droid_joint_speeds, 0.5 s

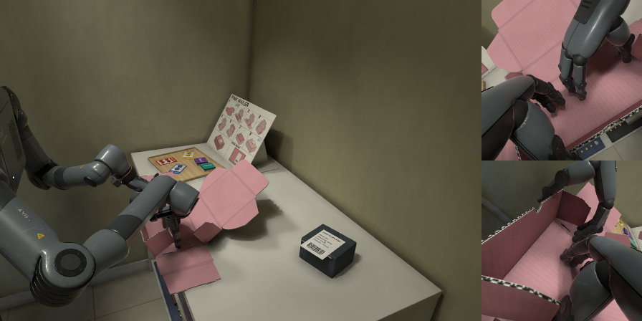R joints 32 46 -44 105 81 -65 -47, 503 -83 17, 3 2 -100, -2 100 2, 94, tips 17 -6 123, 29 104 124, 6 106 125, -18 105 121. L joints 10 18 -49 121 -5 -92 56, 443 20 48, -9 -7 -99, -100 -1 9, 78, tips 16 1 123, 28 -93 125, 6 -93 124, -17 -93 121. Torso joints 632. Base. Camera 327 -946 681, 39 82 -42, 91 -41 3

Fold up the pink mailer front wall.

[0.00, 0.00, 0.00, -0.01, 0.00, 0.00, 0.00, 0.02, 0.003, 0.000, 0.001, 0.000, 0.000, 0.000, 0.000, 0.000, 0.000, 0.000, 0.000, 0.000, 0.28, -0.15, 0.24, -0.39, 0.63, -0.29, -0.13, 0.31, 0.001, 0.004, 0.002, -0.001, -0.008, 0.000, 0.000, -0.008, 0.000, 0.001, -0.008, 0.000, -0.001, 0.000, 0.000, 0.000]
